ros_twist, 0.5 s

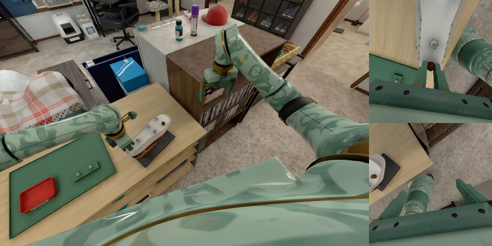R 440 -269 314, 0 0 -100, 0 -100 0, 110. L 393 138 173, 0 0 -100, -89 -46 0, 15. Base. Camera 91 -22 712, 53 -17 -83, -31 -95 0

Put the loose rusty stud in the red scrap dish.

right_twist: {linear: {x: 0.000, y: 0.000, z: 0.000}, angular: {x: 0.00, y: 0.00, z: 0.00}}
right_gripper: {position: 0.110}
left_twist: {linear: {x: 0.000, y: 0.000, z: 0.002}, angular: {x: 0.00, y: 0.00, z: 2.04}}
left_gripper: {position: 0.000}
cmd_vel: {linear: {x: 0.000, y: 0.000}, angular: {z: 0.000}}
